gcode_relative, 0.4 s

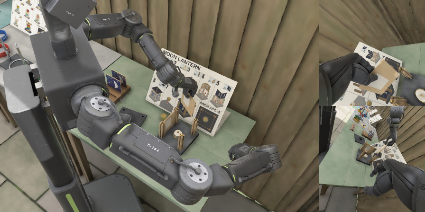R 504 -362 1054, 0 0 -100, -3 100 0, 18, tips 12 17 105, 13 61 105, 5 36 62, -8 33 55, -18 33 50. L 512 4 1044, 7 7 -99, -99 12 -6, 0, tips 13 -33 104, 16 -45 106, 3 -44 106, -10 -42 102, -23 -40 91. Base. Camera 18 -743 2020, 27 59 -76, 91 -41 1

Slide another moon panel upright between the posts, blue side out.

T1 G91 G1 X0.0 Y0.0 Z0.0 A0.0 B0.0 C0.0 S18.3
T2 G91 G1 X2.3 Y-5.6 Z-11.4 A0.0 B-0.3 C-0.2 S0.0
